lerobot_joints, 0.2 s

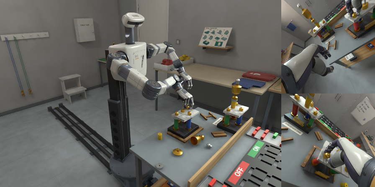R joints 68 11 -95 101 25 -98 105, 516 31 166, 12 -3 -99, 96 -25 12, 13, tips 4 34 122, 24 59 124, 9 64 125, -10 42 56, -22 41 51. L joints 63 89 -88 136 41 -45 51, 402 300 202, 0 0 -100, -97 26 0, 35, tips 15 -22 124, 24 -72 125, 6 -72 126, -10 -40 66, -21 -39 60. Torso joints 808. Base. Camera 870 -1145 775, -50 78 -38, 85 53 -3
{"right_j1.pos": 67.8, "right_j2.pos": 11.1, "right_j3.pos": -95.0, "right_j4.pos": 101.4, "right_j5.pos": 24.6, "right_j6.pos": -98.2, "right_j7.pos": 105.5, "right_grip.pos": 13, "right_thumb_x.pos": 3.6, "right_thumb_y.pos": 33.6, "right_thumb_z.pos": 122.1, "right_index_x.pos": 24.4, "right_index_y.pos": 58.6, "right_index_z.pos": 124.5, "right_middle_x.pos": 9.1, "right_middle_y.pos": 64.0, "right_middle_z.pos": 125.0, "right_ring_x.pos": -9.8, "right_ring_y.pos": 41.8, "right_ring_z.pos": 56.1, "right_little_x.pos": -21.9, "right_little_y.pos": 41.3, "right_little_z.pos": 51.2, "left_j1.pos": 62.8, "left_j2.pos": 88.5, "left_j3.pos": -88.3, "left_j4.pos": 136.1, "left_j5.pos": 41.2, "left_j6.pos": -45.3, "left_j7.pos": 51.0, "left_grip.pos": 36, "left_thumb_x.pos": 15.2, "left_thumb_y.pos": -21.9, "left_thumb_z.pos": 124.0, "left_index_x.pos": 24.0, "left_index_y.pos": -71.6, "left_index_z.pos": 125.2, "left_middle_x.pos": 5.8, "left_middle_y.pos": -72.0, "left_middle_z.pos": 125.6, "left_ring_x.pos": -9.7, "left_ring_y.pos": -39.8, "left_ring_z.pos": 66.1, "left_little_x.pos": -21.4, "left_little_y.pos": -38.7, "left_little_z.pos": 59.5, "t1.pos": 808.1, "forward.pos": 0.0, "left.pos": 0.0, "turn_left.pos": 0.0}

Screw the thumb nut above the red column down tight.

{"right_j1.pos": 67.8, "right_j2.pos": 11.3, "right_j3.pos": -94.9, "right_j4.pos": 101.7, "right_j5.pos": 24.7, "right_j6.pos": -98.7, "right_j7.pos": 105.6, "right_grip.pos": 0, "right_thumb_x.pos": 4.0, "right_thumb_y.pos": 33.5, "right_thumb_z.pos": 122.1, "right_index_x.pos": 24.5, "right_index_y.pos": 59.1, "right_index_z.pos": 124.5, "right_middle_x.pos": 9.0, "right_middle_y.pos": 64.6, "right_middle_z.pos": 125.1, "right_ring_x.pos": -9.8, "right_ring_y.pos": 41.8, "right_ring_z.pos": 57.1, "right_little_x.pos": -21.9, "right_little_y.pos": 40.3, "right_little_z.pos": 52.2, "left_j1.pos": 62.8, "left_j2.pos": 88.6, "left_j3.pos": -88.3, "left_j4.pos": 136.3, "left_j5.pos": 41.0, "left_j6.pos": -45.5, "left_j7.pos": 51.2, "left_grip.pos": 37, "left_thumb_x.pos": 14.8, "left_thumb_y.pos": -21.2, "left_thumb_z.pos": 124.3, "left_index_x.pos": 23.9, "left_index_y.pos": -71.6, "left_index_z.pos": 125.2, "left_middle_x.pos": 5.8, "left_middle_y.pos": -72.0, "left_middle_z.pos": 125.2, "left_ring_x.pos": -9.8, "left_ring_y.pos": -39.9, "left_ring_z.pos": 65.7, "left_little_x.pos": -21.2, "left_little_y.pos": -38.7, "left_little_z.pos": 59.5, "t1.pos": 808.3, "forward.pos": 0.0, "left.pos": -0.1, "turn_left.pos": 0.0}
